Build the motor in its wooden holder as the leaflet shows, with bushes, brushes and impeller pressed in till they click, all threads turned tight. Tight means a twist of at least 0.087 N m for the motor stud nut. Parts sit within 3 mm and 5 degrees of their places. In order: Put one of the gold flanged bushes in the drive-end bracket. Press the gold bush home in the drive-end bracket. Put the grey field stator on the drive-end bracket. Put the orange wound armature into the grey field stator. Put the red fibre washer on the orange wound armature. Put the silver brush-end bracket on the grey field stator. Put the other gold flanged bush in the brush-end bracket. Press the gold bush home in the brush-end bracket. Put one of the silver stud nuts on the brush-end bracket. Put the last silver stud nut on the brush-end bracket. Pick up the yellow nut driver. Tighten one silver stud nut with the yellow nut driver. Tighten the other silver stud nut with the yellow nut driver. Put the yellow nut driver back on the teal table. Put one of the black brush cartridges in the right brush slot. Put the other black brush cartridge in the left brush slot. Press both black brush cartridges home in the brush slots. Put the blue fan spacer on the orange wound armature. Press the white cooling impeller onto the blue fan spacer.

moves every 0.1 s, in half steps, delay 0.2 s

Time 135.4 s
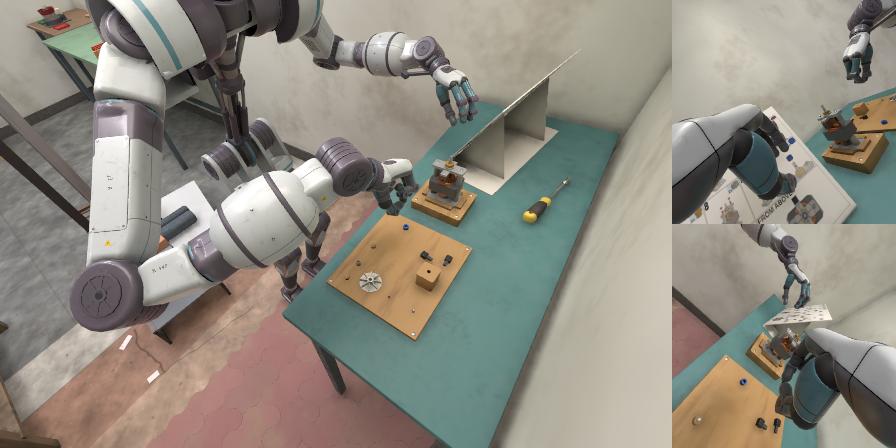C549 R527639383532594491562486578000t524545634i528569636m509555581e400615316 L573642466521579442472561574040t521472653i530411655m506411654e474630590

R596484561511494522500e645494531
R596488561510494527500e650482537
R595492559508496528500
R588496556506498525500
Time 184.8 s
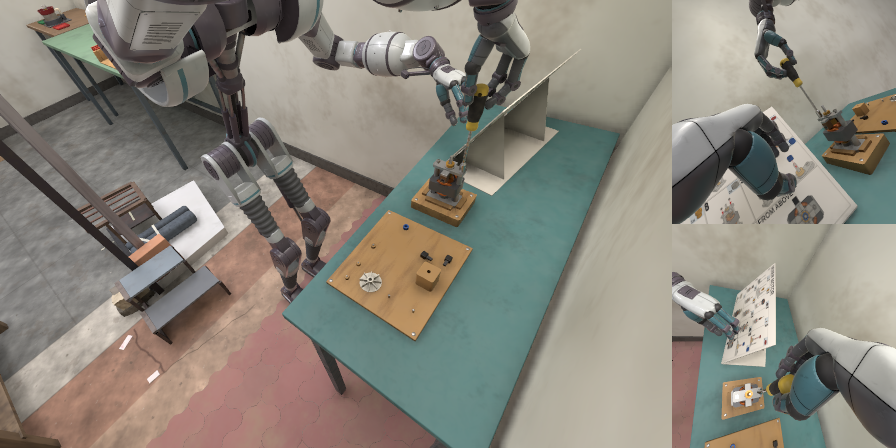C549 R563592410474597498596526510026t522535653i534580654m509582655e465496341 L573641466521579442473562574040t521472653i530411655m506411654e474630590

R497500499498606501500i499495498m500492497
R496500498498610501500m500491497e527478552
R496500498498614501500t501516496i499494499m500490497e538530516
R496502498499618503500t501518495i499492498m500489496
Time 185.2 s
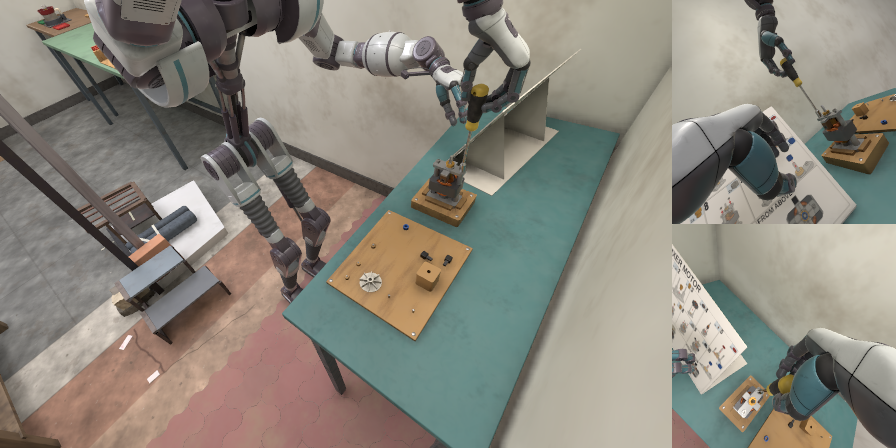C549 R563592410480597516579526444026t522534653i534580654m509582654e468485354 L573642466521579442472562574040t521472653i530411655m506411654e474630590

R496502498499618503500
R497500502498598504500
R498500504498554504500t501517495i498493498
hold
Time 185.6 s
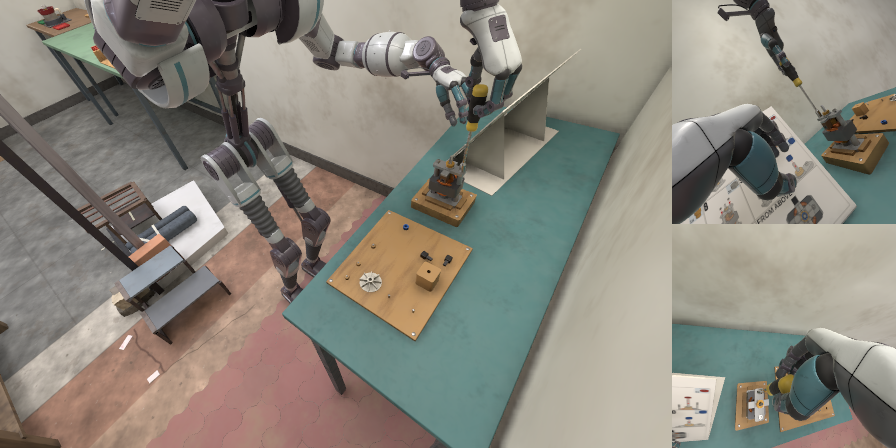C549 R563592409498597526514526404026t522535653i534580654m509582654e475489360 L573641465521579442472561574040t521472653i530411655m506411654e474630590

hold
hold
hold
Rt501513497i499494499m500491497
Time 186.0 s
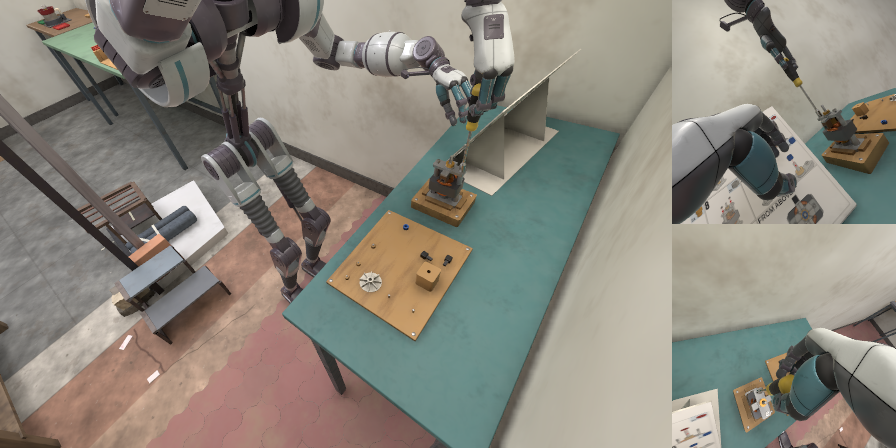C549 R563592410500597525500525403025t522535653i534580654m509582655e477489361 L573642466521579442472561574040t521472653i530411655m506411654e474630590

Rt500505499i500498499m500497499
R499500503t500499500i500501500m500501500
hold
Rt500499500m500501500
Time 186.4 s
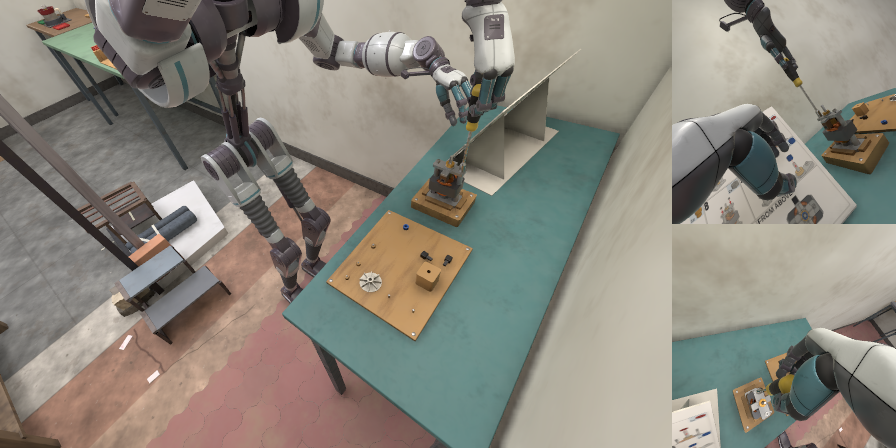C549 R563592410500597525500525403026t521534653i534580654m509582655e477489361 L573642466521579442472562574040t521472653i530411655m506411654e474630590

Ri500501500m500501500
Rt500498500i500503500m500503500
Rt500494500i500507500m500506500
Ri499508500m500506500
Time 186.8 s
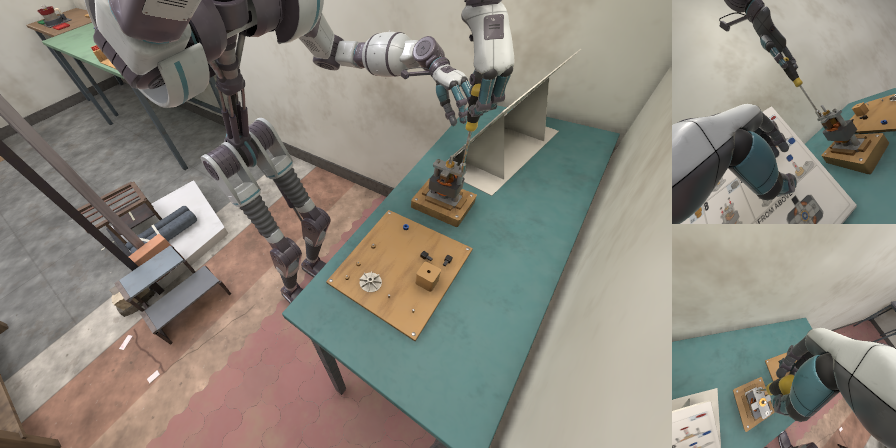C549 R563592410500597525500525403030t521532653i534582654m509584655e477489361 L573642466521579442472562574040t521472653i530411655m506411654e474630590

Rt500497500i500504500m500503500
R500500500502496499500
R502500499502460499500m500499500e487502480
R504500500502416499500
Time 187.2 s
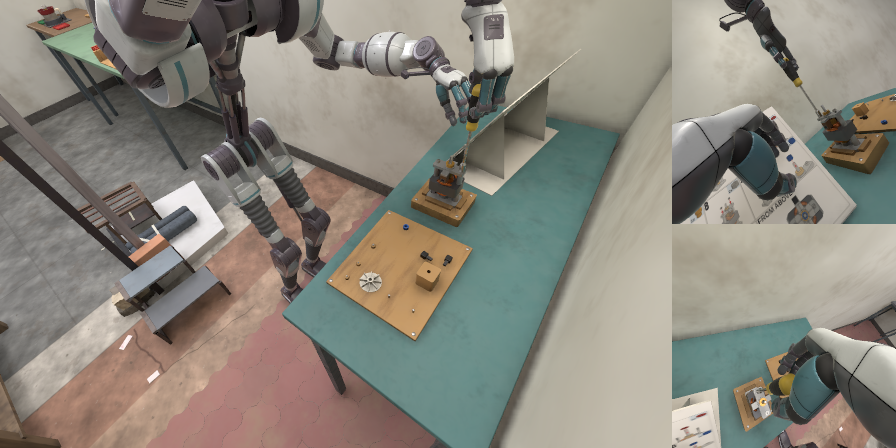C549 R563592410500597526501526403041t521528653i534589654m509589655e477489361 L573642466521579442472562574040t521472653i530411655m506411654e474630590

R504500500500388500500e467518438
R502500499502382499500e466526434
R501500502502384499500
R502500503503388498500e469546430
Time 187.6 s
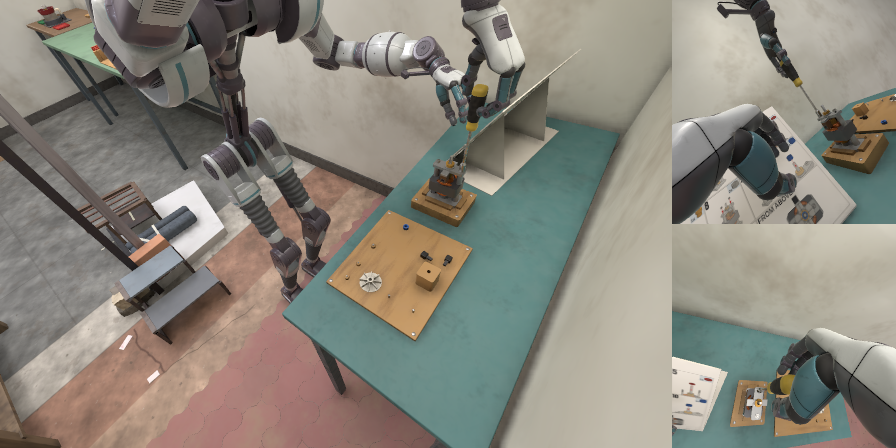C549 R563592410483597520561526425040t521528653i534589654m509588655e471492351 L573641466521579442472562574040t521472653i530411655m506411654e474630590

R502504503503392498500
R503500501503398498500e481558439
R501498502503402498500
R499500503502404499500
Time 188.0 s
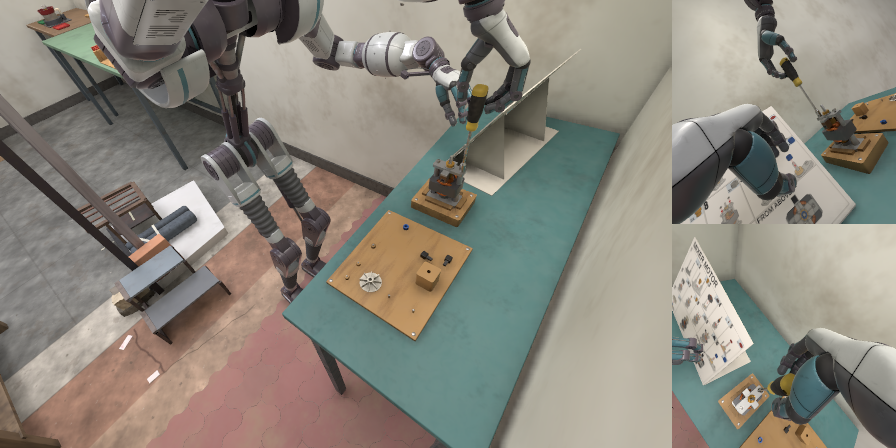C549 R563592410474596502596526488040t521528653i534589654m509588655e467503338 L573642466521579442472562574040t521472653i530411655m506411654e474630590

R499504503502406499500e502574466
R499500503503406501500
R500500500503406501500e514570484
R498504501503404501500
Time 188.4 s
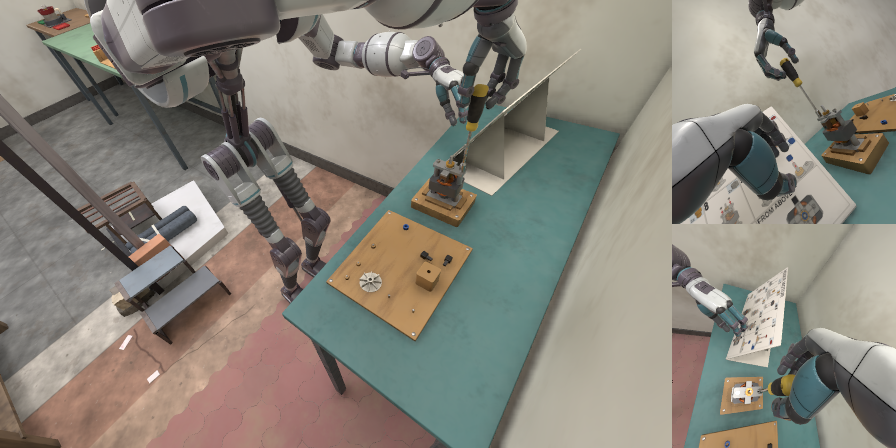C549 R563592410478597485583526550040t521528653i534589654m509588655e467516331 L573641466521579442473562574040t521472653i530411655m506411654e474630590

R498500501503402501500
R497500502501398502500e535562516
R497500502501394502500
R497500502499390503500e546540537
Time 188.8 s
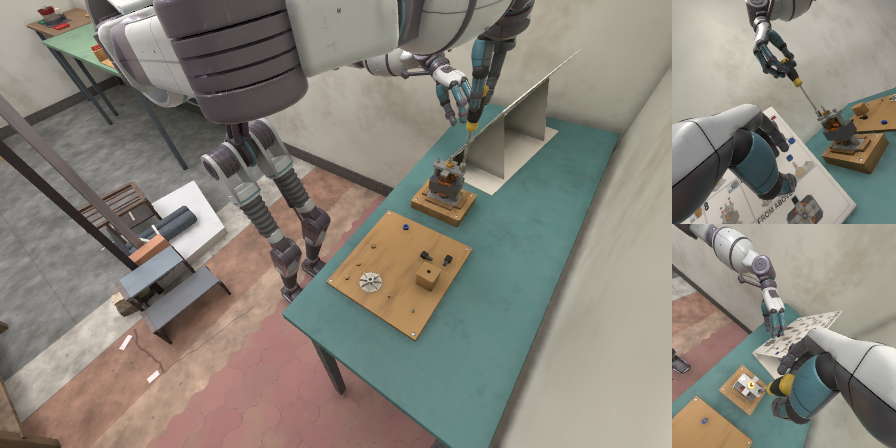C549 R563592410492597476532526591040t521528653i534589654m509588655e472531331 L573642466521579442472561574040t521472653i530411655m506411654e474630590

R497502502499386503500
R498500501498384501500e548520548
R497502499498382501500
R496500498498382501500e541502548
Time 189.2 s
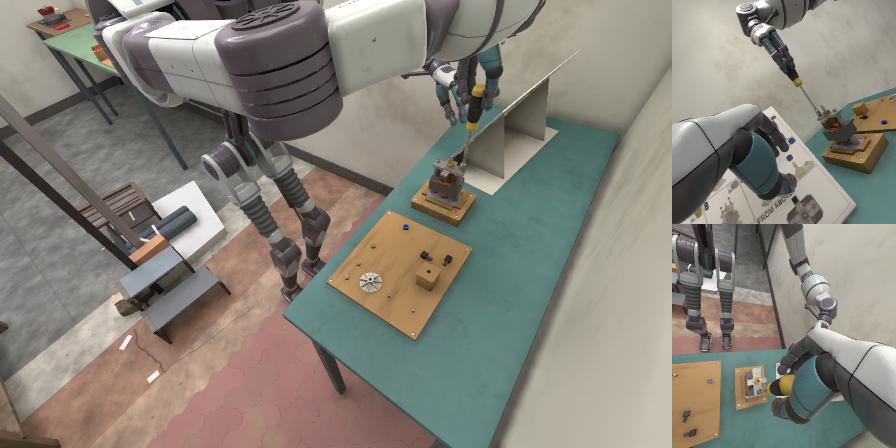C549 R563592410512597477458526587040t521528653i534588654m509588655e480538338 L573642466521579442472561574040t521472653i530411655m506411654e474630590

R496500498498382501500
R500498496498384501500e528488539
R500502496497384502500
R501498497496390500500t500501500i500499500m500498500e515482524
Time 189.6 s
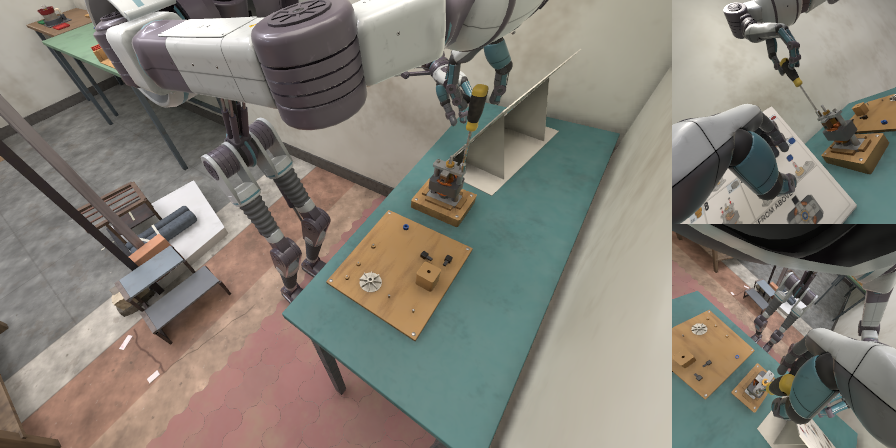C549 R563592410526596494408526528040t521528653i534588654m509588655e487539346 L573642466521579442472561574040t521472653i530411655m506411654e474630590

R500500500496428500500t500505500i500496500m500495500
Ri500496500m500495500
R497502499498496501500t500504500i500496500m500495500
R499500498t500504500i500496500m500495500
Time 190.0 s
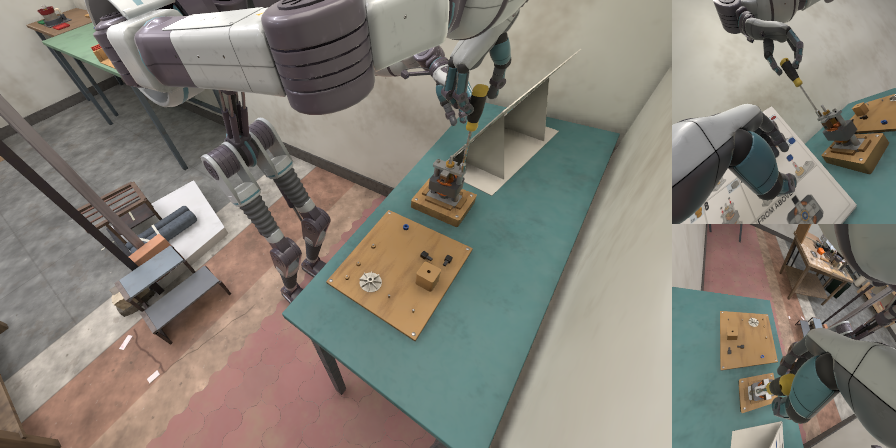C549 R563592410525597506406526477033t521531653i534585654m509584655e488537349 L573642466521579442472562574040t521472653i530411655m506411654e474630590

Rt500504500i500496500
Rt501500500i499500500m500499500
Rt501513496i499494498m500495497
R500500500499508498500t503525492i498489497m500489495e501490502
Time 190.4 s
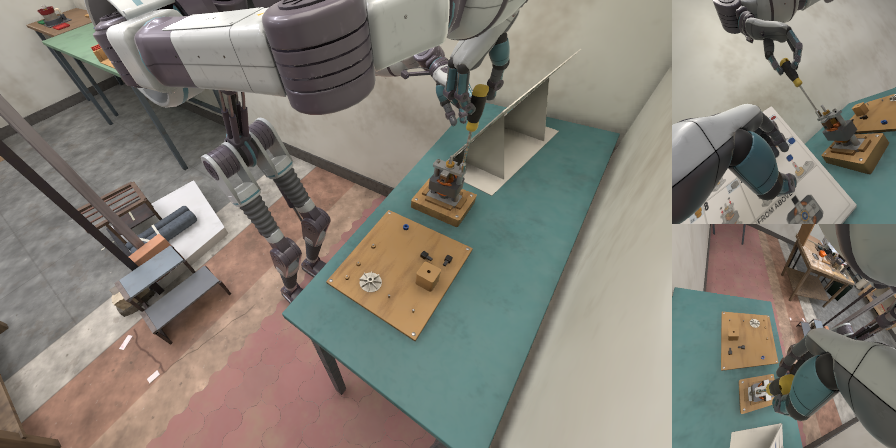C549 R563592410525597506406526477029t521533654i534583655m509581655e488537349 L573642466521579442472561574040t521472653i530411655m506411654e474630590

R501500502499546498500t503528491i498486496m499487495e496484498
R499500503500588500500i498486496m499486494
R502500503500612500500e486502481
R502500503500618500500t502525492m500486495
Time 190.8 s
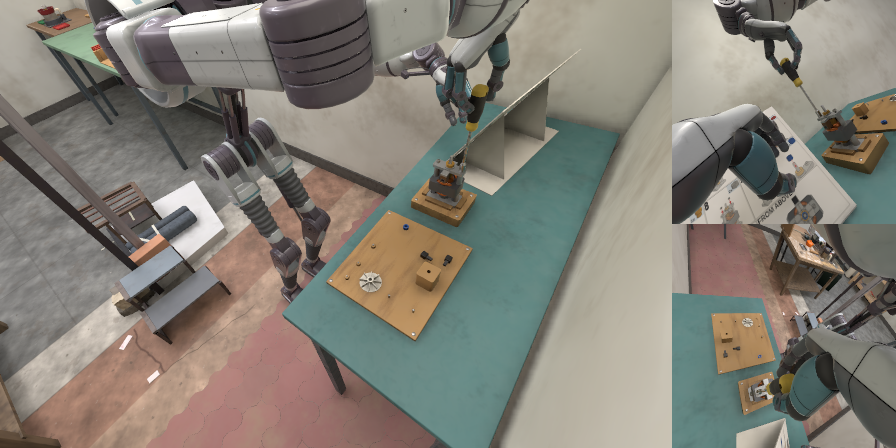C549 R563592410526597498404526506025t522536653i533582654m508581654e488536348 L573641466521579442472562574040t521472653i530411655m506411654e474630590

R504500502499618498500m500487495e471496464
R503500501502618499500t501524492i499487496e464492456
R503500501501618497500t501523493i499488497
R504500500501618497500t501522493m500488496e455480453
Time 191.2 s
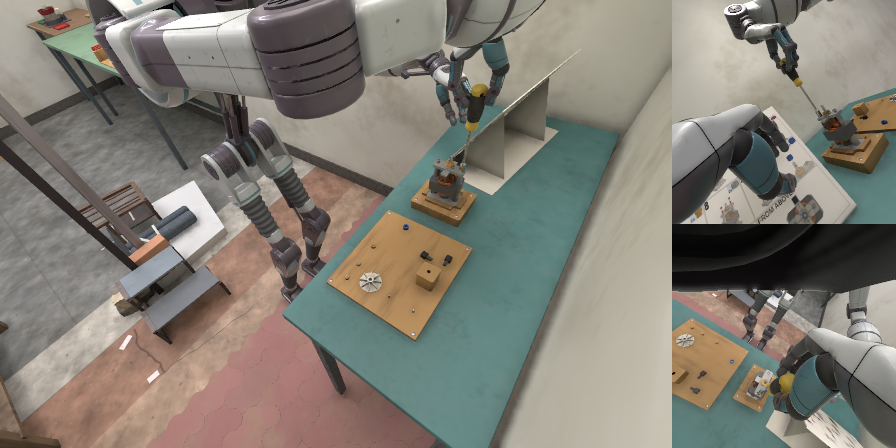C549 R563592410513596477447526580025t522536653i534582654m508580654e483535342 L573642466521579442472562574040t521472653i530411655m506411654e474630590

R503500498501616497500i498489497
R503500498501614497500t501521494i498490497m500489496e450456460
R503500498501608497500t501520494
R502500496499604498500e457434479
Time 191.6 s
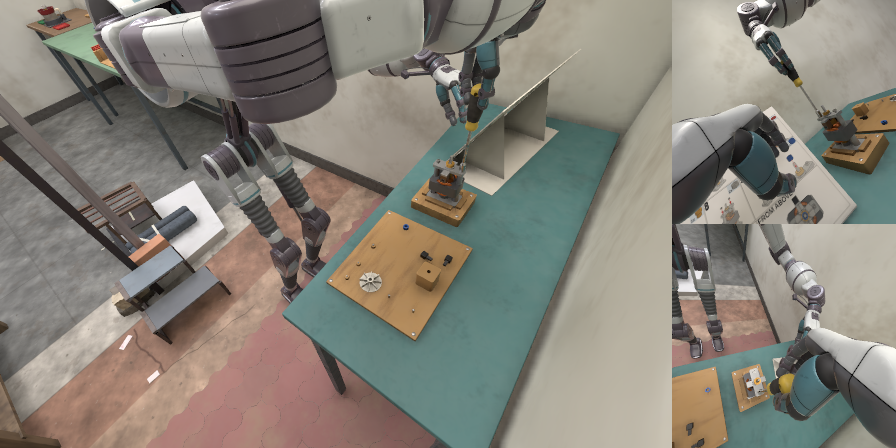C549 R563592410496596474512527596025t521535653i534582654m509581654e475530334 L573642466521579442472562574040t521472653i530411655m506411654e474630590

R502502496500602500500t501519494e460426489
R501500497500598500500i498491498
R501500497499596498500m500490497e477416516
R500500496499594498500
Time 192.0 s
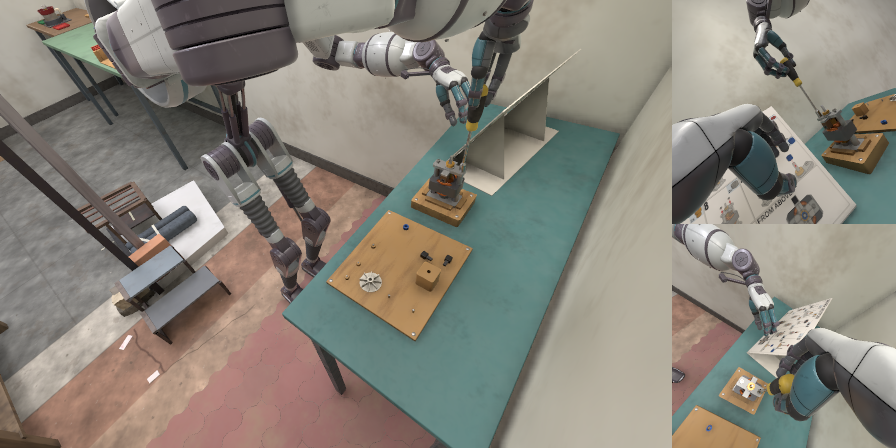C549 R563592410480596483572526564026t521535653i534582654m509580654e468516332 L573641466521579442472562574040t521472653i530411655m506411654e474630590

R498500497499594498500e489412540 Le502500499
R498500497498594501500
R499500498498596501500e506416564
R499500498498600501500
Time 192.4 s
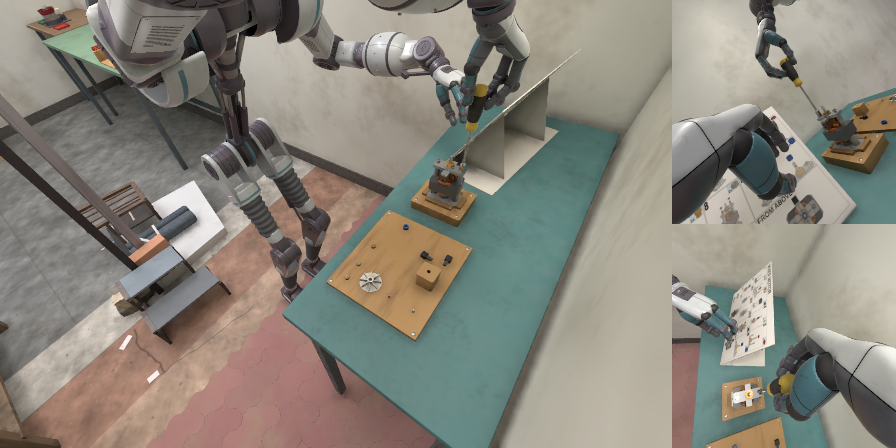C549 R563592410474597501597526499026t521535653i534582654m509581654e465499339 L573641466521579442472562574040t521472653i530411655m506411654e474630590

R499500498498606501500e517430577
R496500498499610503500e527468559
R496500498499614503500e534500540
R496500498499616503500t501518495
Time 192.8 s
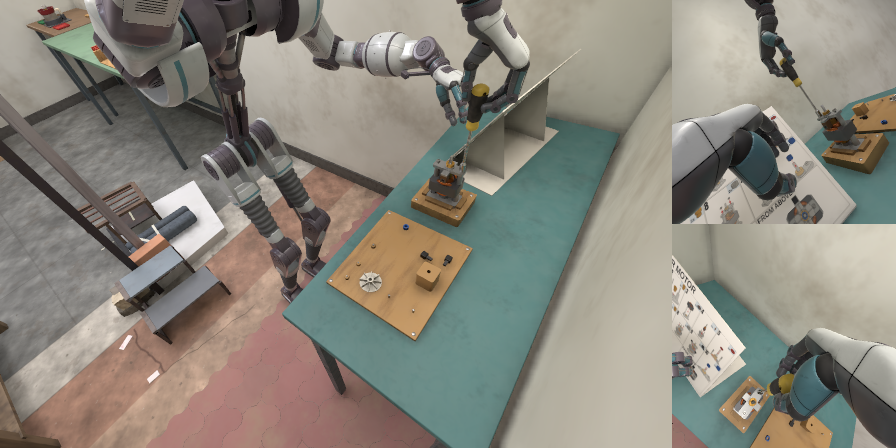C549 R563592410481597516577525441026t521535653i534582654m509581654e468487352 L573642466521579442472562574040t521472653i530411655m506411654e474630590

R496500498499618503500e540502550
R495500503498608504500e541522533
R496500505499568503500
R499500503499526503500
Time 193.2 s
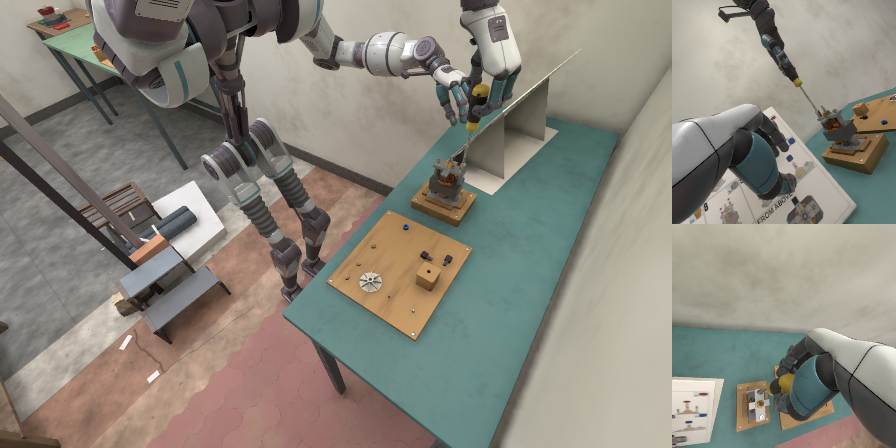C549 R563592410500597525504525403026t521535653i534582654m509580654e475489359 L573642466521579442472562574040t521472653i530411655m506411654e474630590

Rt501518495
Rm500491496
Rt501516496i499492498m500491497
Rt500508498i499496499m500496498
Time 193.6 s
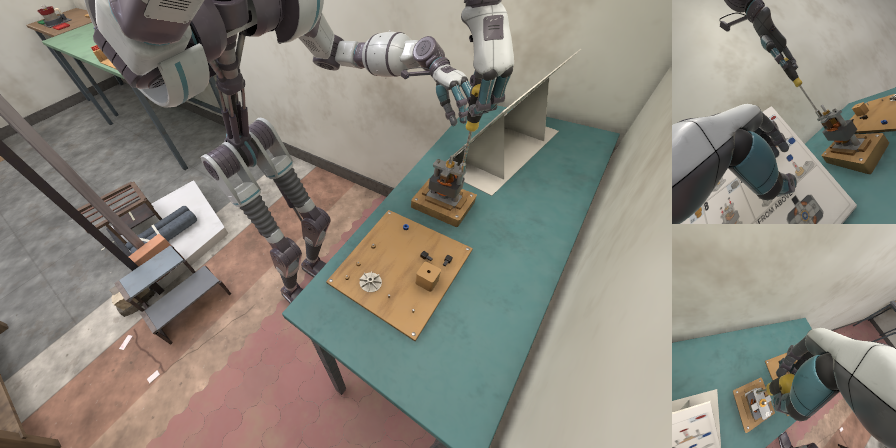C549 R563592410500597525499525403026t521535653i534582654m509580654e477491360 L573642466521579442472561574040t521472653i530411655m506411654e474630590

Rt501500500i499500500m500500501
Rt500499500i500501500m500501500
Ri500501500m500501500
Rt500499500i500501500m500502500
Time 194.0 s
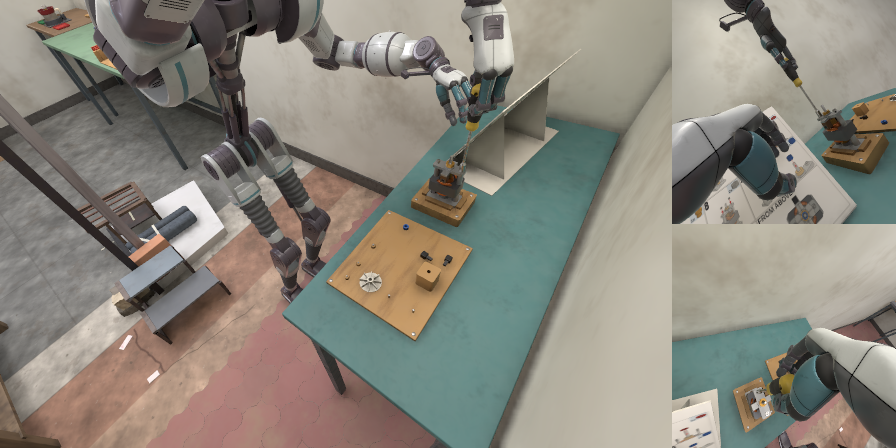C549 R563592410500597525500525403028t521533653i534583655m509581655e477491360 L573642466521579442472562574040t521472653i530411655m506411654e474630590

Ri500502500m500502500
Rt500495500i500505500m500507500
Rt500495500i500506500m500507500
Ri500503500m500505500
Rm500501500
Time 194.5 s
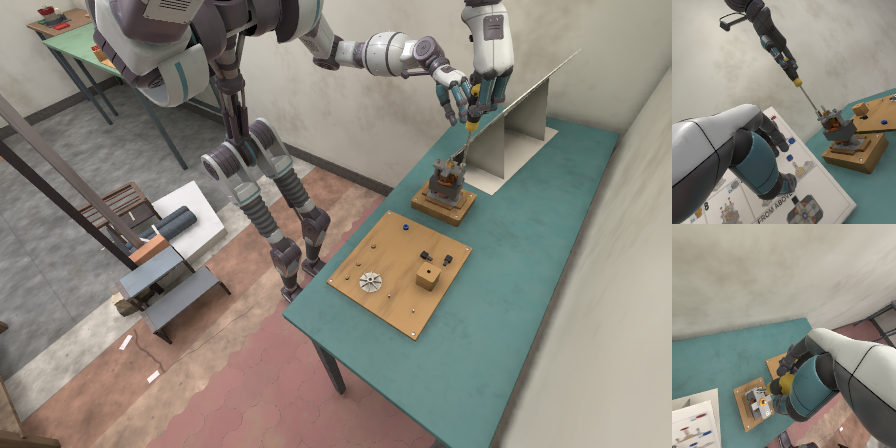C549 R563592410500597525500525403035t521530653i534587655m509586655e477491360 L573642466521579442472562574040t521472653i530411655m506411654e474630590

R502500499500472500500
R503500501502428499500e477506462
R503500501503394501500
R503500501502382499500e464524433
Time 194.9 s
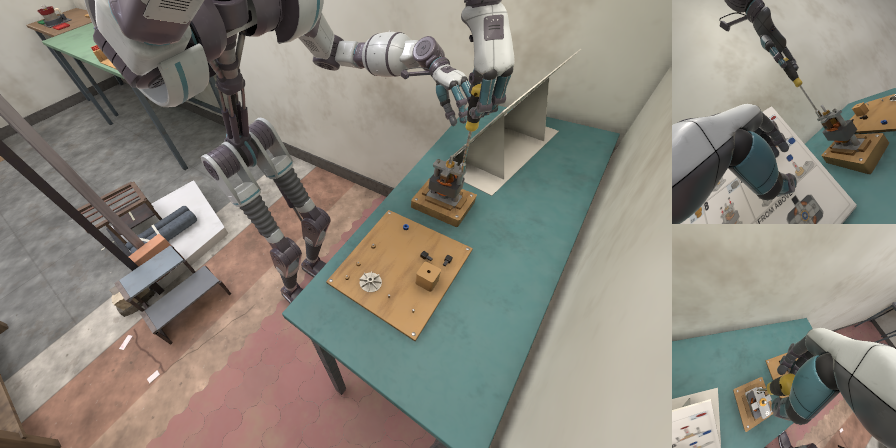C549 R563592410497597525512525404040t521528653i534589655m509589655e475491356 L573642466521579442472562574040t521472653i530411655m506411654e474630590

R503500501502384499500
R502500503502386499500e468542433
R500502504503390498500
R501500502503396498500e476554442
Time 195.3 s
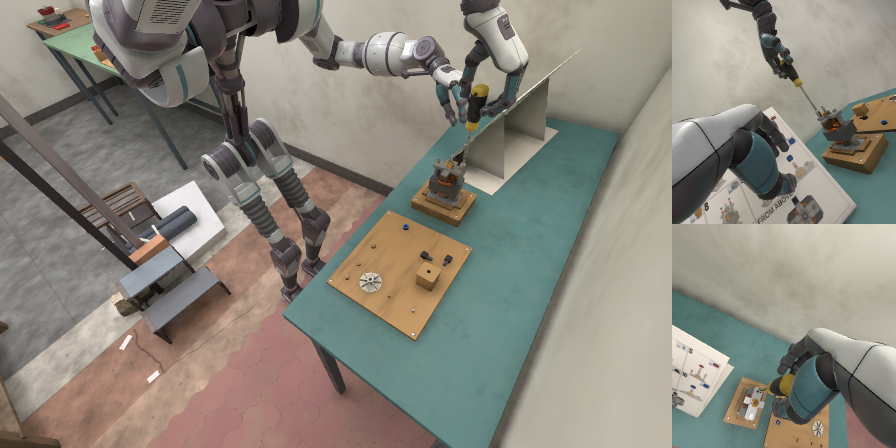C549 R563592410479597515577526442040t521528653i534589655m509588655e469498344 L573641466521579442473562574040t521472653i530411655m506411654e474630590

R500500500503400498500
R499500503502404499500
R499504503503406501500e500570465
R500500504503406501500
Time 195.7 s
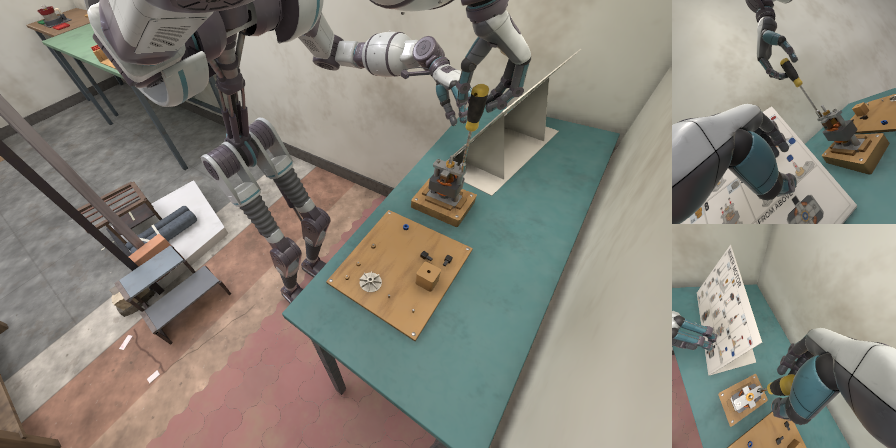C549 R563592410474597497596526508040t521528653i534589655m509588655e466510334 L573641466521579442473562574040t521472653i530411655m506411654e474630590

R501500502503406501500
R499500503503406501500e518570491
R497502502503402501500
R497500502501400502500
